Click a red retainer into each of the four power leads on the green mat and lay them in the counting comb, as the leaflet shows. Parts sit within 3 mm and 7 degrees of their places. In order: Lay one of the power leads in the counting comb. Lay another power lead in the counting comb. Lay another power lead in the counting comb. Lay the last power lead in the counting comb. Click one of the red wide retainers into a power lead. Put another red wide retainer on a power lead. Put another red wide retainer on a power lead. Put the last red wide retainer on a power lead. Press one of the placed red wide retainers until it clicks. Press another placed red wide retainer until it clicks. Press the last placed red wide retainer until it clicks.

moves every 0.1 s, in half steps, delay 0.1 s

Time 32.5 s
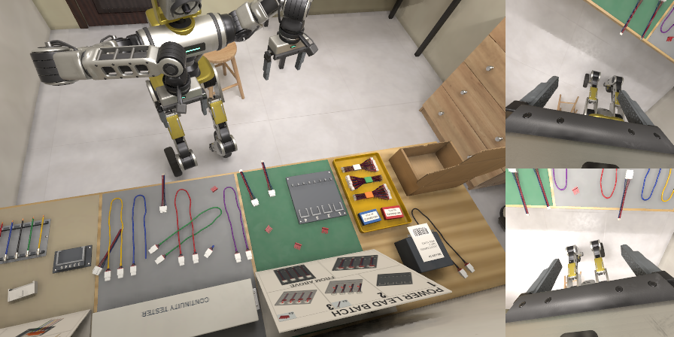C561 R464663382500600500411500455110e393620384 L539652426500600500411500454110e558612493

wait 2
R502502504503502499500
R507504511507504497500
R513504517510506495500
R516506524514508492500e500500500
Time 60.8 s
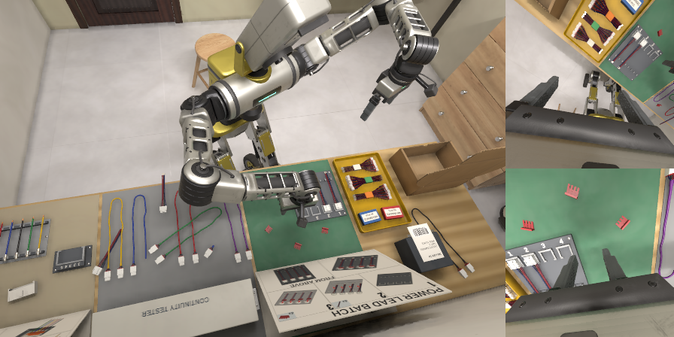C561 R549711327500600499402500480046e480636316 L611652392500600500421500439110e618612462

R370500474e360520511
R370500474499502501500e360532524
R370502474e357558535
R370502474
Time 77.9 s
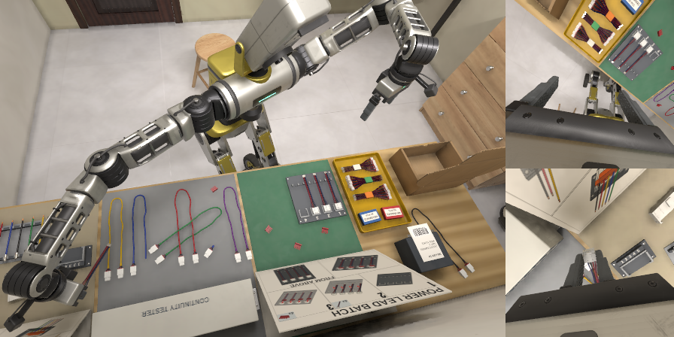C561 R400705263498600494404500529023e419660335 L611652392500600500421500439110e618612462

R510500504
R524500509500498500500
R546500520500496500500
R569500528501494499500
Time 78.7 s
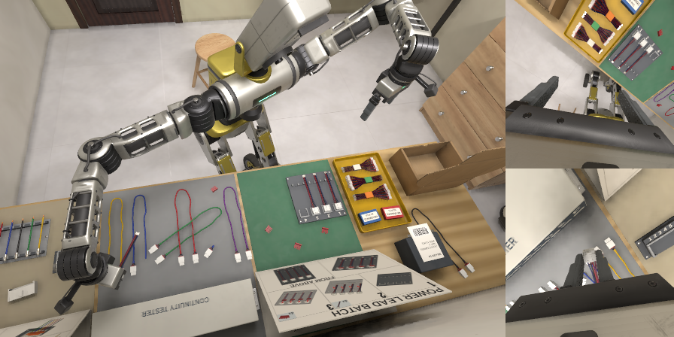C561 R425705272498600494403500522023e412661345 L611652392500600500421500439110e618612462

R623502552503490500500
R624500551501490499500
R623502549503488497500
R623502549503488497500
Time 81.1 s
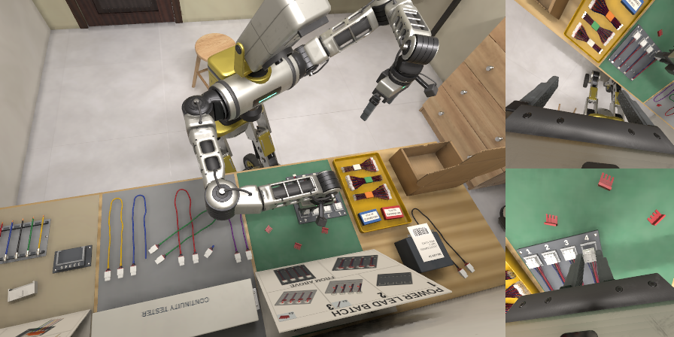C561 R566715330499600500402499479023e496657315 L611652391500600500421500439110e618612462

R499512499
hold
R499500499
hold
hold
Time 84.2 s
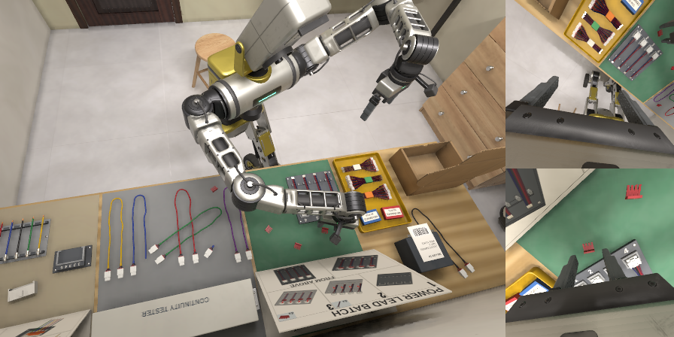C561 R585719317500600500402500519046e513661322 L611652391500600500421500439110e618612462

Re500504500
hold
hold
hold
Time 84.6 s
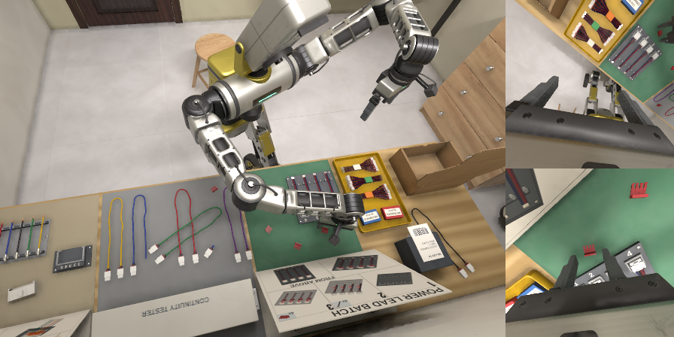C561 R585721317500600500402500519046e513661322 L611652392500600500421500439110e618612462

hold
R499508499500502500488
R497514497
R499514499
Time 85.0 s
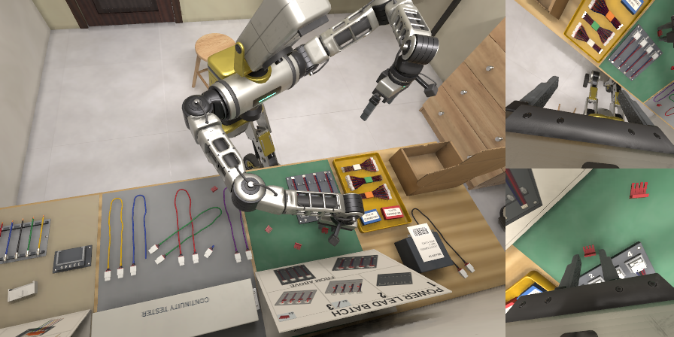C561 R585722317500600500402500519034e513662322 L611652392500600500421500439110e618612462

R500508500
hold
hold
R500500500500500500466
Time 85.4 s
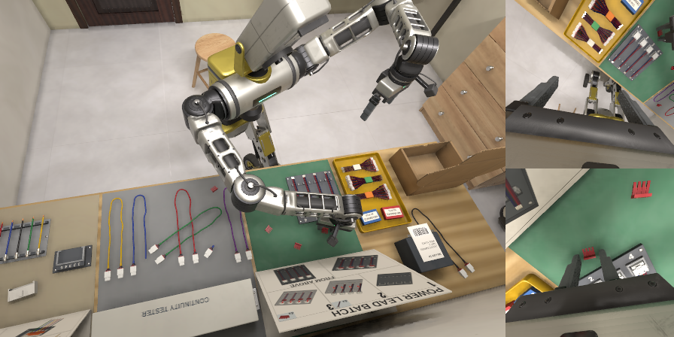C561 R585723317500600500402500519034e513663322 L611652392500600500421500439110e618612462

hold
hold
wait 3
R500488500
R500474503
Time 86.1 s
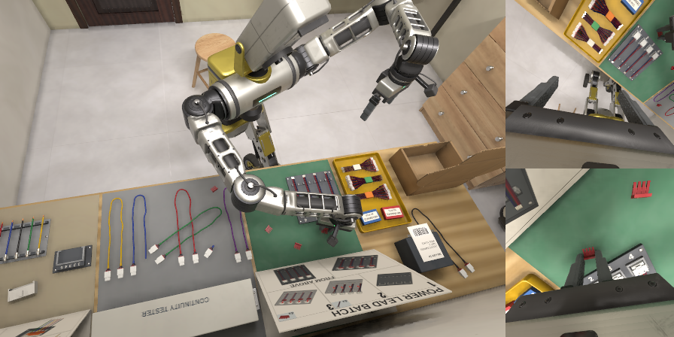C561 R585723317500600500402500519021e513663322 L611652392500600500421500439110e618612462

R506454514499494501500
R514444532499486501500
R529454567501472501500
R540476593501462501500e540484531
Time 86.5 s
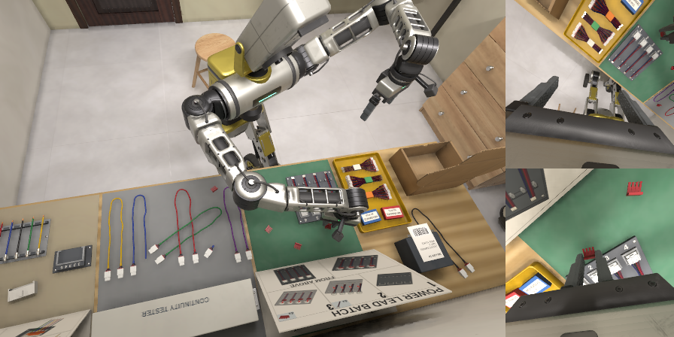C561 R586715320500600499401500515021e514659323 L611652391500600500421500439110e618612462

R542496600500460500500e544490535
R538508589500462500500
R526524564500472500500
R517534540501484499500
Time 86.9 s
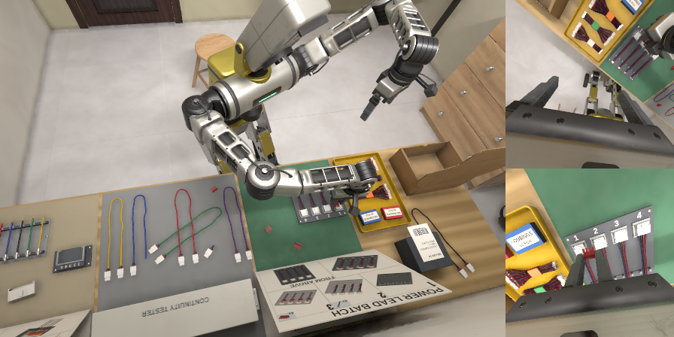C561 R594713339499600500401499487021e523657330 L611652392500600500421500439110e618612462

R508534518501492499500
R503524506
R500512500
hold
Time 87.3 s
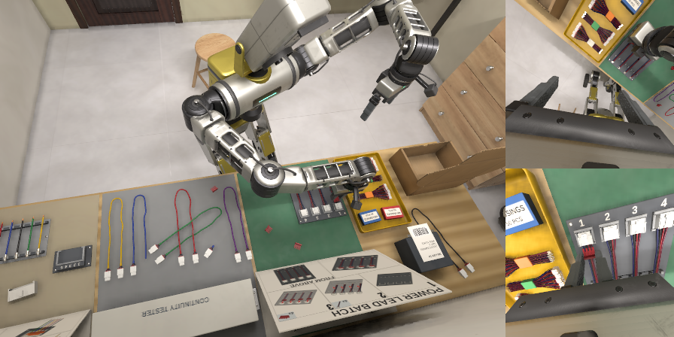C561 R597719345500600500402500478021e526661332 L611652391500600500421500439110e618612462

hold
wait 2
R501500496
R502500491
R504502493
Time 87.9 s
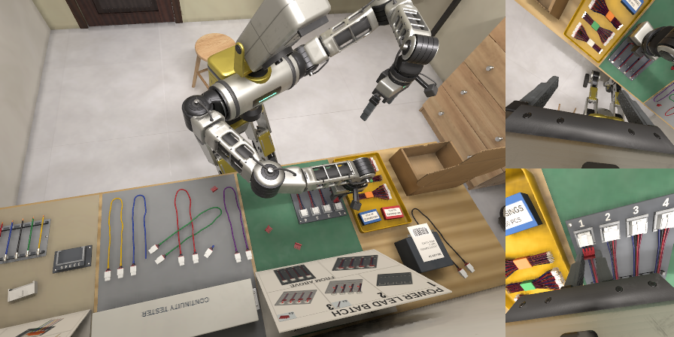C561 R597719344500600500402500479021e526661332 L611652392500600500421500439110e618612462

R503502494
R501502496
R501502496
R501502493
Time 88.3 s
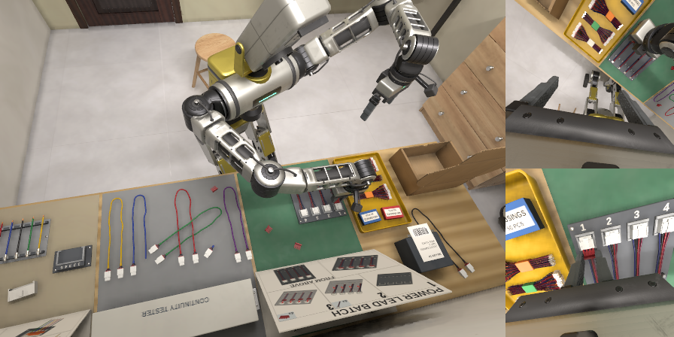C561 R597720343500600500402500479021e526661333 L611652392500600500421500439110e618612462

R501502493
hold
R500500497
hold
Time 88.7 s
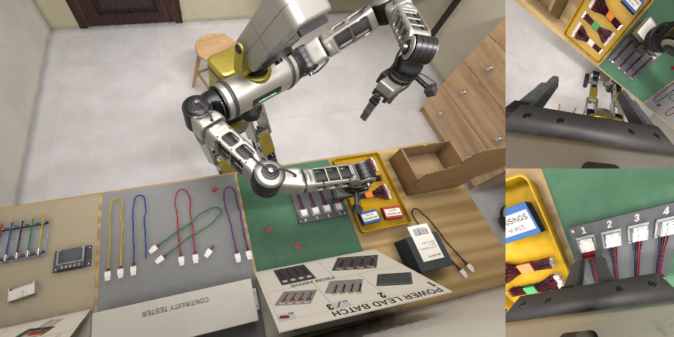C561 R598720342500600500402500479021e526661333 L611652392500600500421500439110e618612462

hold
R501500493
R504500487
R505502480497500500500
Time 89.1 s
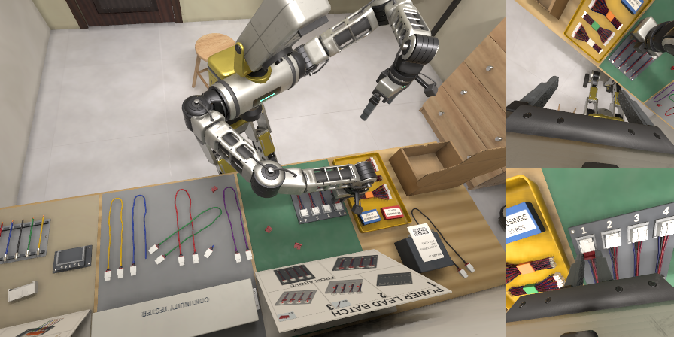C561 R598720342500600501402500479021e526661333 L611652392500600500421500439110e618612462

R506504473
R507506469493502499500
R508506464490502496500
R507508463
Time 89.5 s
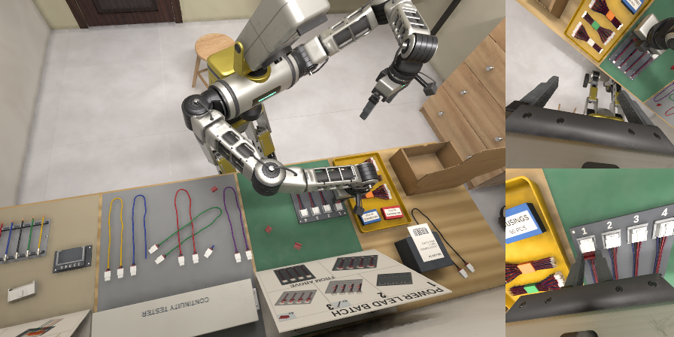C561 R598719341499600502402499478021e527662334 L611651392500600500421500439110e618612462

R507510466
R503510476493504499500
R497506503500502500500
R498506509
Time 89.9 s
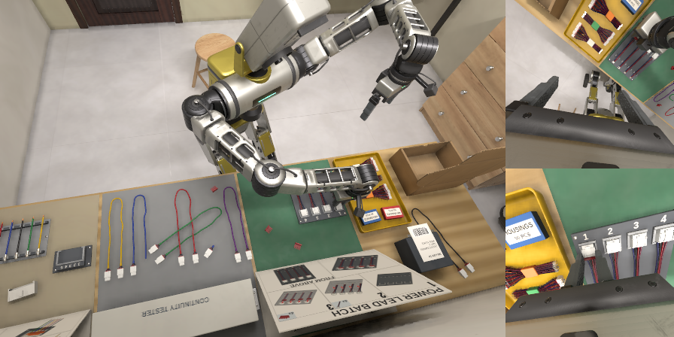C561 R598719339500600500402500479021e527661333 L611652392500600500421500439110e618612462

R498504511
R496504510
hold
R498502509
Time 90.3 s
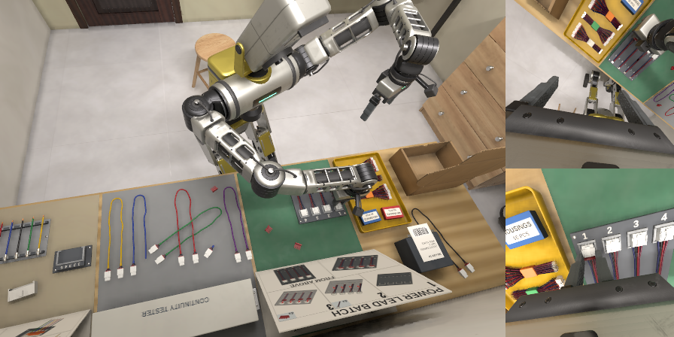C561 R598720339500600499402500479021e526661332 L611652391500600500421500439110e618612461

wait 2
R499502504
R500502500501498501513
hold
R500502500501500501500
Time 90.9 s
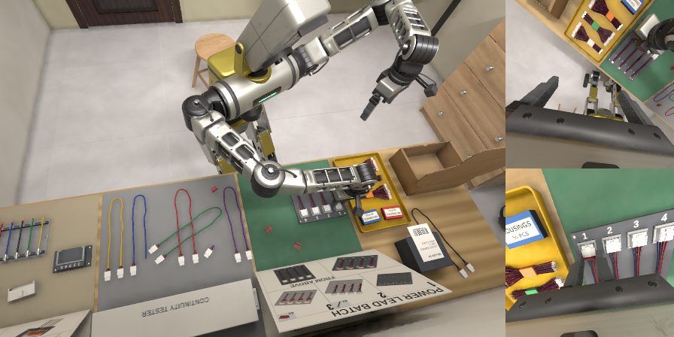C561 R598720339500600499402500479033e526662333 L611652392500600500421500439110e618612462

hold
R501496501
R501484501
R497472497
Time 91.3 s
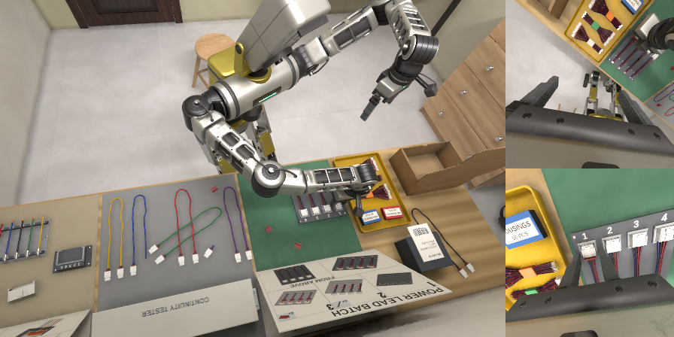C561 R598719339500600500402499479034e526661333 L611652392500600500421500439110e618612462

R481466483500508500500e481474483
R461466462500516500512
R442474442500526500500
R429486430500532500500
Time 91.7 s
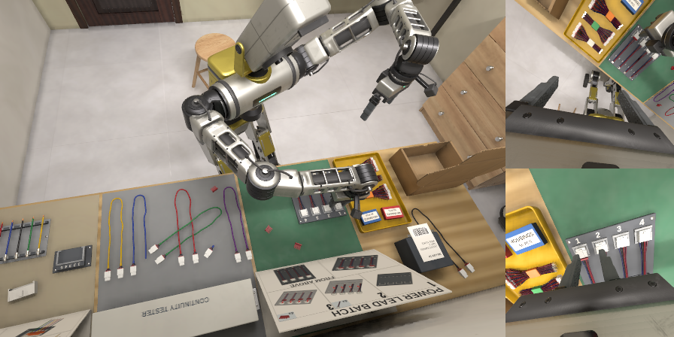C561 R592712334500600500401500487045e522657329 L611652392500600500421500439110e618612462

R423496424500534500500
R421500423500532500500
R421502423501532501500e425496464
R423504424501534501500e429496471
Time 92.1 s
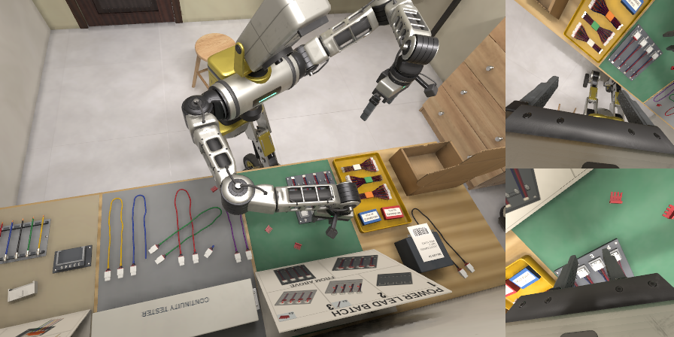C561 R576711318500600500401500511046e506657319 L611652392500600500421500439110e618612462

R430510431500530500500e432504476
R441520441500526500500e443512483
R458534459500518500500e463512490
R475542477499510501500
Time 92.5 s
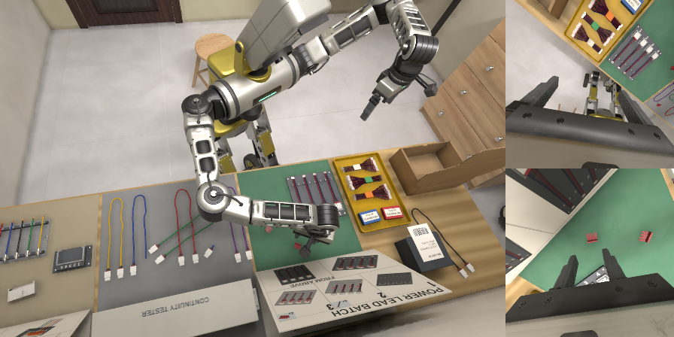C561 R562714304500600500405500532046e491658313 L611652391500600500421500439110e618611462

R490532491
R498520496500502500500
hold
hold
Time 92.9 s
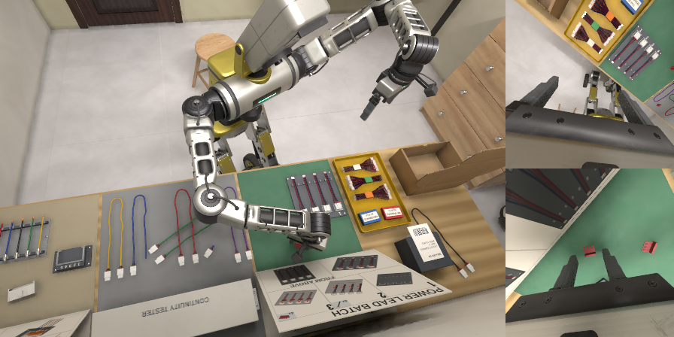C561 R560721302500600500406500535046e488660313 L611652392500600500421500439110e617613462

hold
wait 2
R500506503500498500488
R499512504
R499514501
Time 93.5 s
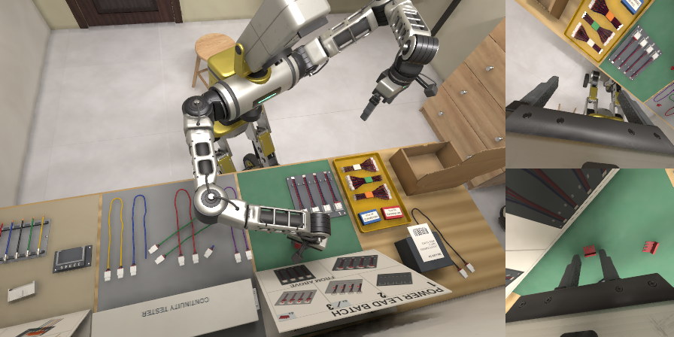C561 R560722303500600500406500535034e489661313 L611652392500600500421500439110e617613461

R500508500
R500504500
hold
R500500500500500500466
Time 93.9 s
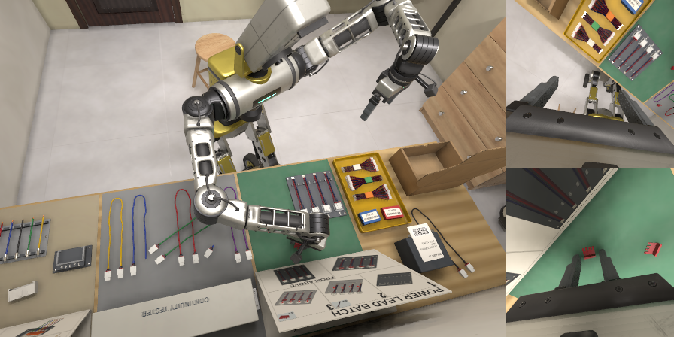C561 R560723303500600500406500535034e489662313 L611652392500600500421500439110e617613461

R500500500
hold
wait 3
R500490500
R501478501
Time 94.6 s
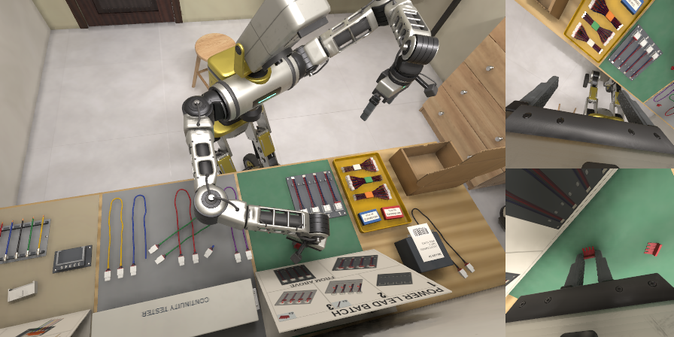C561 R560723303500600500406500535021e488661313 L611652391500600500421500439110e617613461

R508460510500496500500
R515448525500490500500
R532454548500480500500
R546470571500470500500
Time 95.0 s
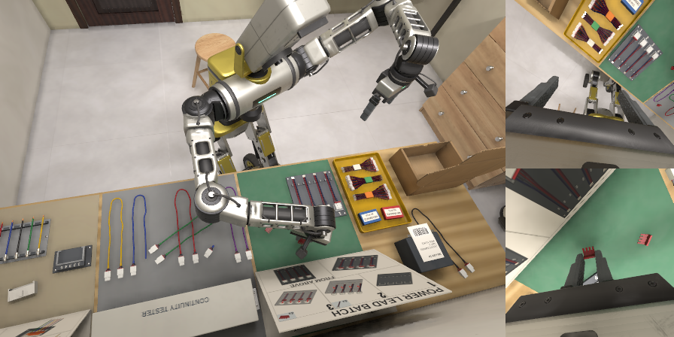C561 R562714306500600500405500530021e489659313 L611652392500600500421500439110e617613461

R556486584500466500500e555488517
R558494588500466500500e559490521
R556500587500464500500e563496525
R556502584500464500500e565500529
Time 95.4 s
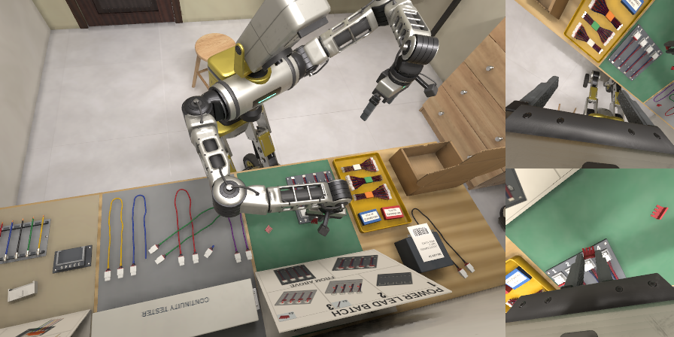C561 R574711324500600500400500505021e500656316 L611652392500600500421500439110e617613461

R553506578500468500500
R546514569501472499500
R531526550501480499500
R520534529500488500500
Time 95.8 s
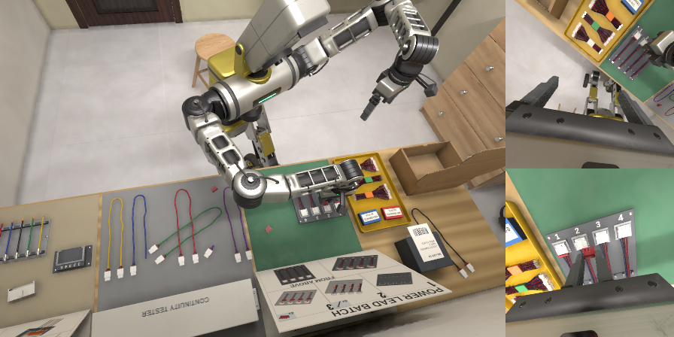C561 R584714340500600500402500482021e513657323 L611652392500600500421500439110e617613461

R509530514
R503520506
hold
hold
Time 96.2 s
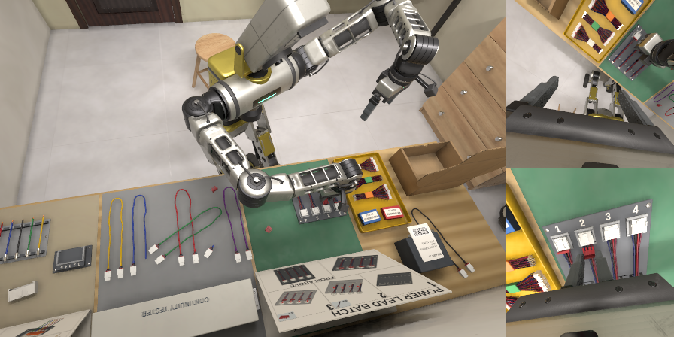C561 R586719342500600500402500479021e517660325 L611652392500600500421500439110e617613461

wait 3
R501502496
R501502493501498499500
R501502493
R501502493500500500500
